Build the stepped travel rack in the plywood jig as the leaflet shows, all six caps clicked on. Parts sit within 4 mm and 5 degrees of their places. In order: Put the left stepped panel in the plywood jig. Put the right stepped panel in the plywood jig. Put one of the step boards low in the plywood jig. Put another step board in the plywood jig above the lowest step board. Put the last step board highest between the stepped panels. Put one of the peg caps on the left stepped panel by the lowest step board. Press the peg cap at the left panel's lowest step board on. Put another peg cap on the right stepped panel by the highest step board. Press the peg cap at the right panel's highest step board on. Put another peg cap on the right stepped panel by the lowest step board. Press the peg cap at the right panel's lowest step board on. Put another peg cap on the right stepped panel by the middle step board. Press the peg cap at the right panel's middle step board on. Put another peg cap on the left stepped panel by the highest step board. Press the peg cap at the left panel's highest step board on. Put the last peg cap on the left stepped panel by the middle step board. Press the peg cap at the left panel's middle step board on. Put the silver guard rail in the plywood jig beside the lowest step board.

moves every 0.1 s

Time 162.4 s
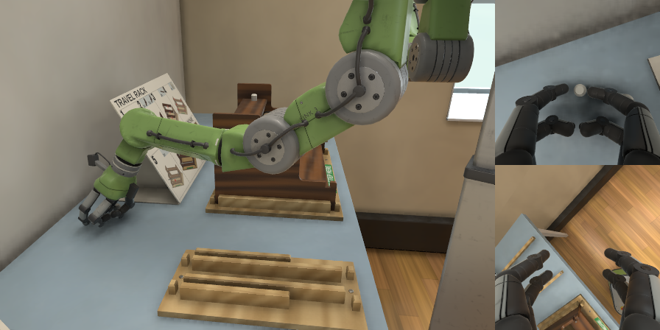C522 R616554581503595531566521428082t518451646i518549647m482549647r482451647e606531495 L415614436452588500535519592026t518521637i518479647m482489609r482511608e514552401

hold
Li500502500
Li500508498
hold
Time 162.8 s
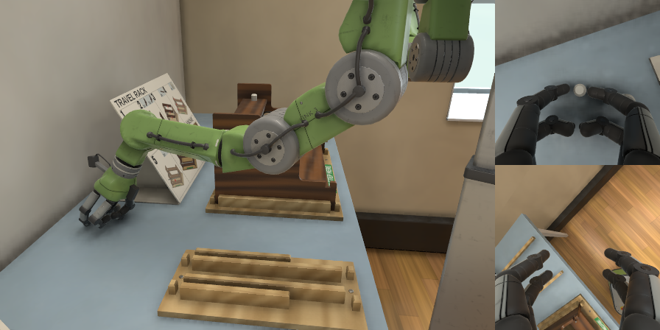C522 R616554581503595531566521428082t518451646i518549647m482549647r482451647e606531495 L415614436452588500535519592022t518521637i518483646m482489609r482511608e514552401

Li500508497
Li500508497
Li500508497
Li500508497
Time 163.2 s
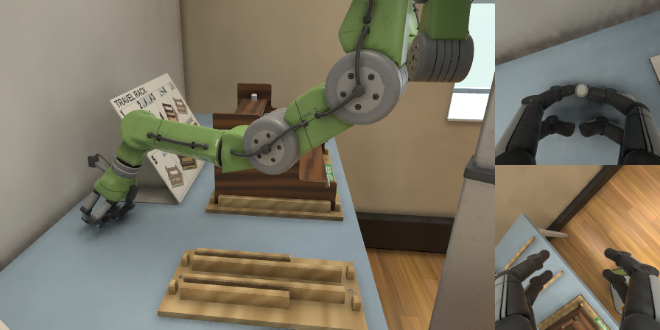C522 R616554581503595531566521428082t518451646i518549647m482549647r482451647e606531495 L415614436452588500535519592015t518521637i518491643m482489609r482511608e514552401

Li500507497
Lt500498498i500507497
Li500507496
Lt500497498
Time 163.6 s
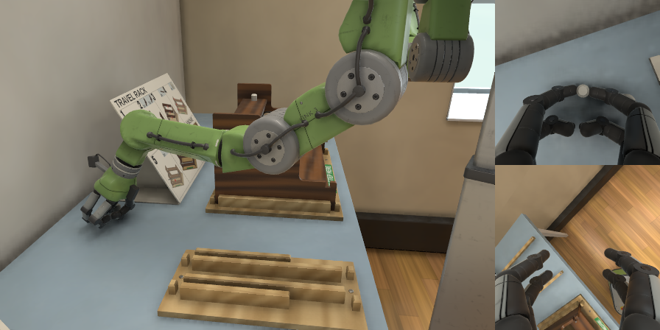C522 R616554581503595531566521428082t518451646i518549647m482549647r482451647e606531495 L415614436452588500535519592013t518522636i518493642m482489609r482511608e514552401

Lt500495498i500507497
Lt500493498
L501497500
L501486500
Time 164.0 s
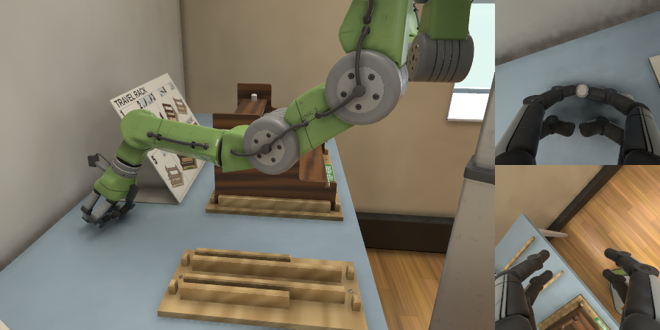C522 R616554581503595531566521428082t518451646i518549647m482549647r482451647e606531495 L416613436452588500535519592012t518521636i518492643m482489609r482511608e514552401

L502472500
L508461502500502500500
L515458505500505500500
L522456508500507501500
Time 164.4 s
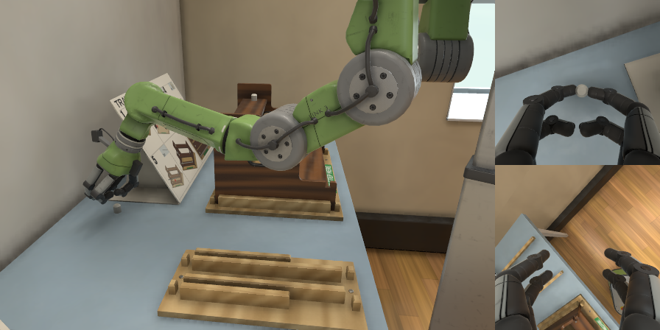C522 R616554581503595531566521428082t518451646i518549647m482549647r482451647e606531495 L420598438451587503539519590012t518520636i518492643m482489609r482511608e517550400

L527455510500509501500
L529454511500509500500
L528455511500509500500
L529455512500509500500
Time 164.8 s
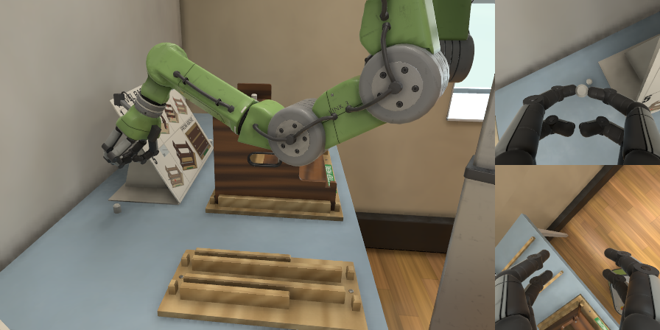C522 R616554581503595531566521428082t518451646i518549647m482549647r482451647e606531495 L432579443451586509551520584012t518520636i518492643m482489609r482511608e524547397

L530456512500509500500
L533459515500509500500
L535463517500509500500
L538467520500509499500
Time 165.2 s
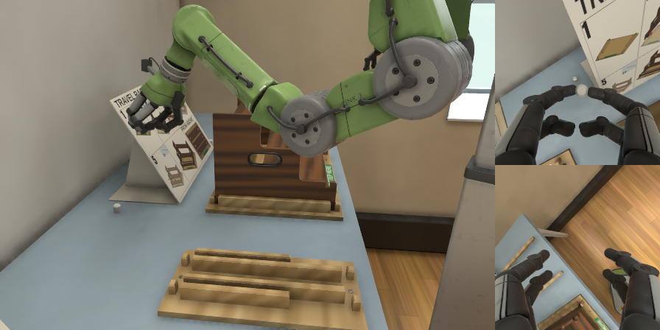C522 R616554581503595531566521428082t518451646i518549647m482549647r482451647e606531495 L445562450451586516561520577012t518520636i518492643m482489609r482511608e529543397

L540471522500508499500
L542476524499508499500
L543481526499507499500
L544486529500507499500
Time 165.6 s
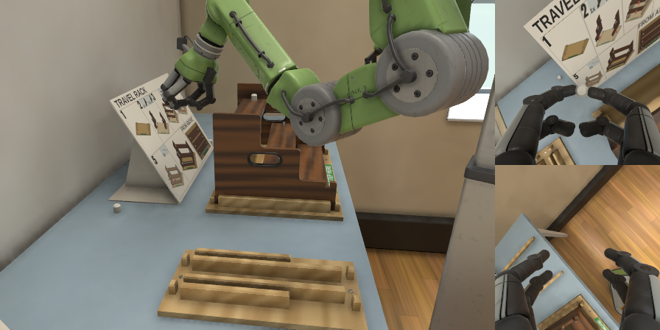C522 R616554581503595531566521428082t518451646i518549647m482549647r482451647e606531495 L463553461454586520569521570012t518520636i518492643m482489609r482511608e533539397

L545491530500506499500
L546495530499506499500
L545499530499505499500
L544501531500505499500
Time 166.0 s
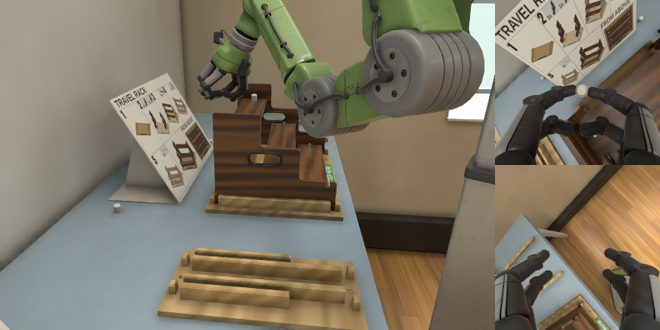C522 R616554581503595531566521428082t518451646i518549647m482549647r482451647e606531495 L482551475456587523574521564012t518520636i518492643m482489609r482511608e536537400

L544504531500505498500
L543506530500505498500
L543508531500504499500
L543510531500504499500
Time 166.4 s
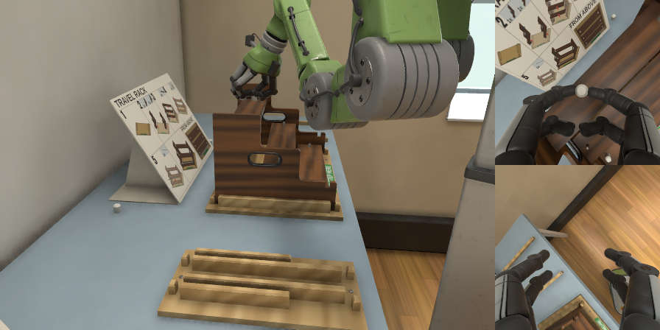C522 R616554581503595531566521428082t518451646i518549647m482549647r482451647e606531495 L500554489458588524578521559012t518520636i518492643m482489609r482511608e539536406

L542512530500504499500
L541515531501505499500
L540517531501505499500
L540520531501504499500
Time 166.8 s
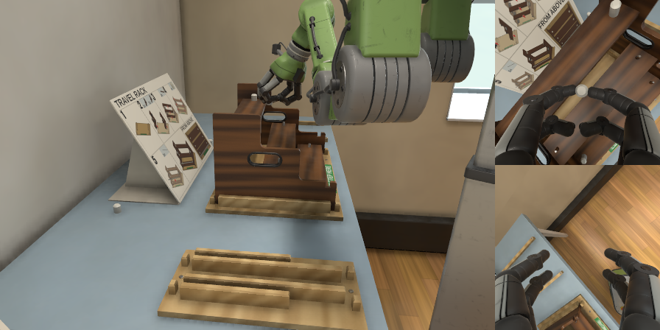C522 R616554581503595531566521428082t518451646i518549647m482549647r482451647e606531495 L517561502460588526581521554012t518520636i518492643m482489609r482511608e542537414

L539521530501504499500
L538523530501504500500
L537525530501504500500
L536527530501504499500
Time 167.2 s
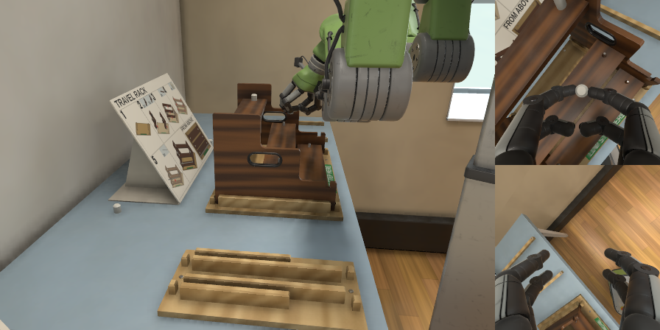C522 R616554581503595531566521428082t518451646i518549647m482549647r482451647e606531495 L533571516461588528584521550012t518520636i518492643m482489609r482511608e547538424

L535527530502504499500
L535526530502504499500
L534526528502504499500
L529524525
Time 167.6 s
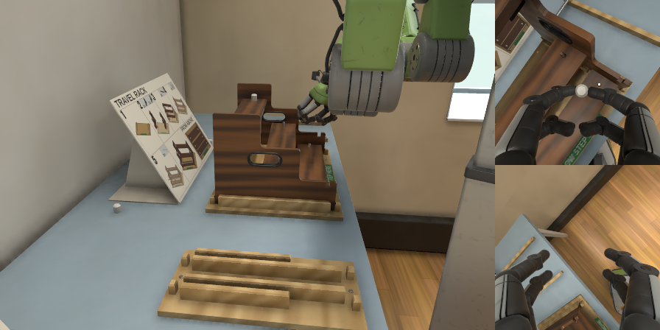C522 R616554581503595531566521428082t518451646i518549647m482549647r482451647e606531495 L547583529463588530586521546012t518520636i518492643m482489609r482511608e553538434

L522522520501503499500
L513522513
L503525508
L495526504
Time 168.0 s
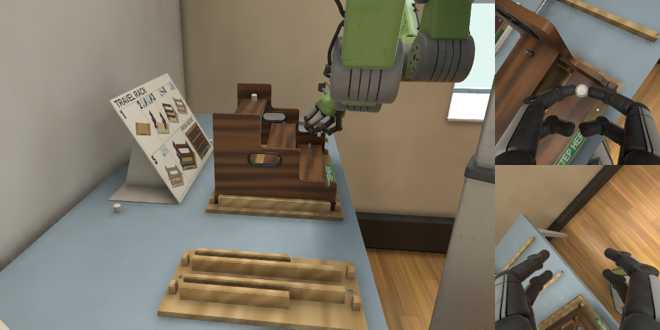C522 R616554581503595531566521428082t518451646i518549647m482549647r482451647e606531495 L552593534464588531587520545012t518520636i518492643m482489609r482511608e556537439

L492524501
L494514500
hold
hold
hold
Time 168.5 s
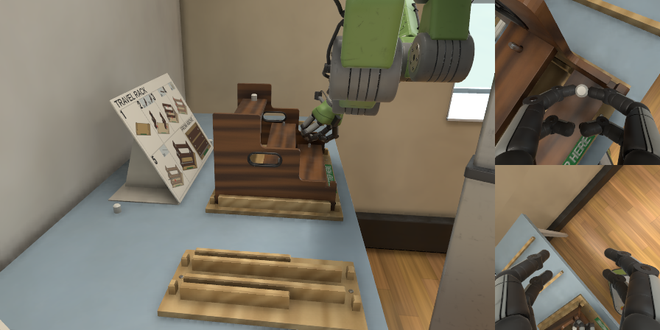C522 R616554581503595531566521428082t518451646i518549647m482549647r482451647e606531495 L550598535464588531587520545012t518520636i518492643m482489609r482511608e555539440

L500502498501501500500
L499505499
L499506499
L500504499
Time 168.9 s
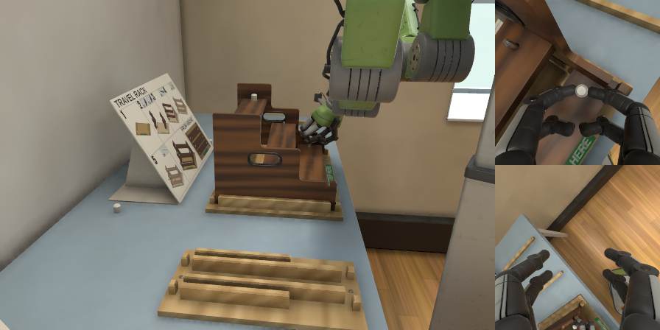C522 R616554581503595531566521428082t518451646i518549647m482549647r482451647e606531495 L550600535464588532588519544012t518520636i518492643m482489609r482511608e555540439

L501506498
L501507499
L500505499
hold
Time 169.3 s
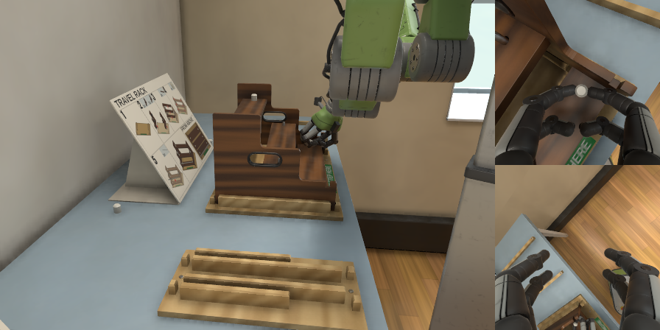C522 R616554581503595531566521428082t518451646i518549647m482549647r482451647e606531495 L550602535464588532588519544012t518520636i518492643m482489609r482511608e555540439

hold
hold
hold
Lt500501502i500497499
Lt500502501
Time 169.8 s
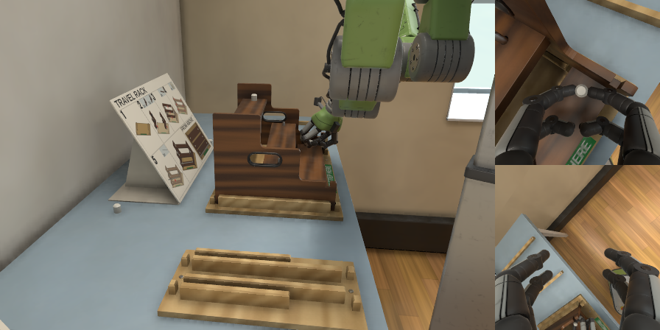C522 R616554581503595531566521428082t518451646i518549647m482549647r482451647e606531495 L550602535465588532588519544013t518520636i518491643m482489609r482511608e555540439

Li500497499
Li500497499
Lt500499500i500497499
Li500494502
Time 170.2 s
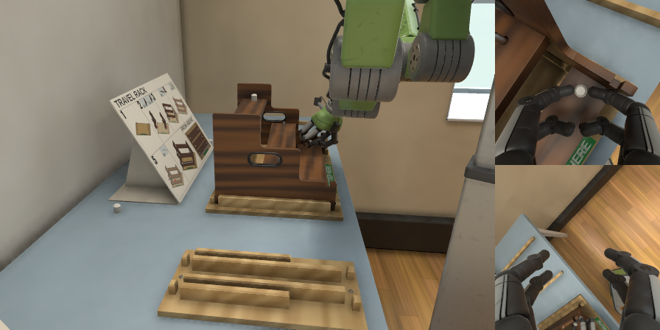C522 R616554581503595531566521428082t518451646i518549647m482549647r482451647e606531495 L550602535465588532588519544018t518522637i518487641m482489609r482511608e555540439

Li500493503
Lt500500501i500495502
Li500496502
hold
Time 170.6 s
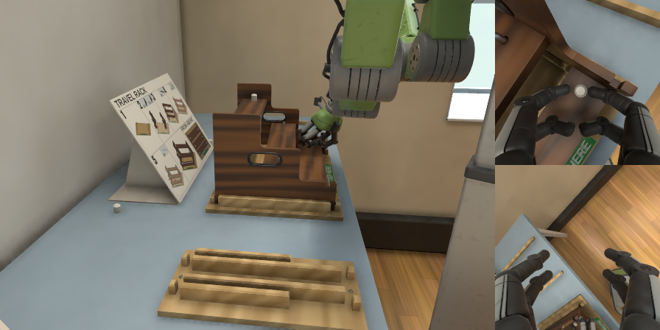C522 R616554581503595531566521428082t518451646i518549647m482549647r482451647e606531495 L550602535465588532588519544024t518521638i518481644m482489609r482511608e555540439

hold
L501491499i500499501
L502483499499501500500i500499501
L503482499494507499500
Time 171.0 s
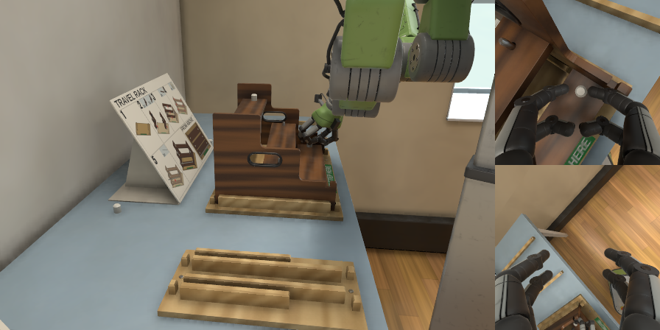C522 R616554581503595531566521428082t518451646i518549647m482549647r482451647e606531495 L550599535465588532588519544026t518521638i518479645m482489609r482511608e555539439

L504487498488513497500
L504490499484518495500i500500501
L504493499482520494500
L505494499481520494500t500500499
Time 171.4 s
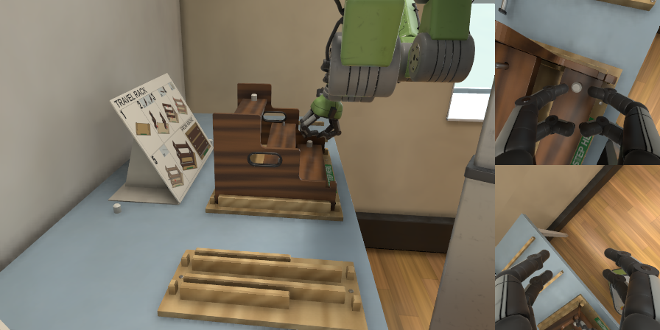C522 R616554581503595531566521428082t518451646i518549647m482549647r482451647e606531495 L552595535477595520596520517027t518521638i518479646m482489609r482511608e554532446

L505495499482519495500
L505497499486516496500
L503500498490511496500
L501500498494506498500
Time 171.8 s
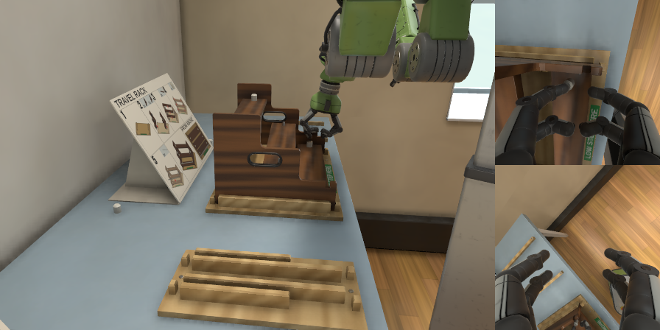C522 R616554582503595531566521428082t518451646i518549647m482549647r482451647e606531495 L555595534486599503598515491026t518521637i518479647m482489609r482511608e553521456

hold
hold
hold
hold
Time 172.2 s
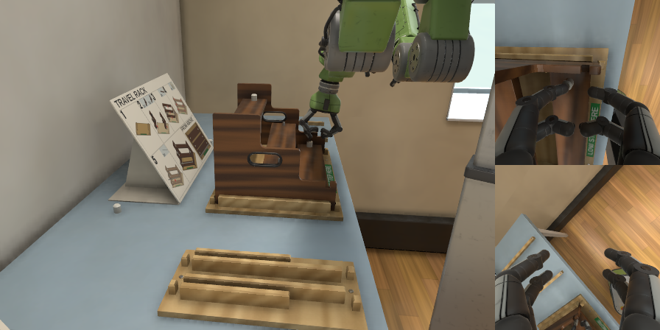C522 R616554581503595531566521428082t518451646i518549647m482549647r482451647e606531495 L555595534486599502598514488026t518521637i518479647m482489609r482511608e553519457

L501502498
L501505498
L500506498
L500506498
